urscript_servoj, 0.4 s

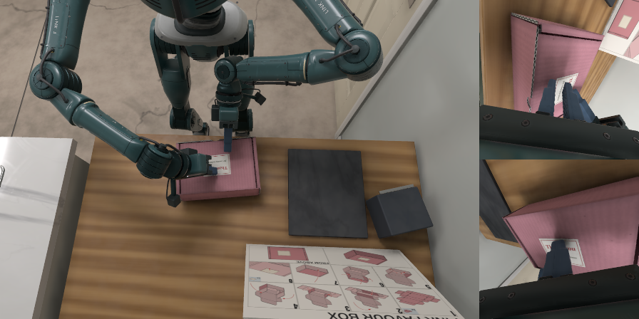R joints 72 11 -84 70 -81 67 48, 481 79 92, -17 50 -85, 3 -86 -52, 0. L joints 90 36 -122 134 -157 81 30, 408 118 101, 69 -3 -73, 73 8 68, 13. Torso joints 469. Base. Camera 724 186 920, -32 -4 -95, -5 100 -3
servoj([1.2628, 0.1981, -1.4659, 1.2274, -1.4117, 1.1654, 0.8401]) # right
rq_move(255) # right
servoj([1.5728, 0.6216, -2.1340, 2.3444, -2.7371, 1.4126, 0.5205]) # left
rq_move(225) # left
set_torso([0.469])
set_base([0.000, 0.000, 0.0000])

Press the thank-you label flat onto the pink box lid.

servoj([1.2560, 0.1934, -1.4706, 1.2160, -1.4153, 1.1626, 0.8353]) # right
rq_move(247) # right
servoj([1.8226, 0.9939, -2.1374, 2.4115, -2.3093, 1.1407, 0.1304]) # left
rq_move(199) # left
set_torso([0.470])
set_base([0.000, 0.000, -0.0002])
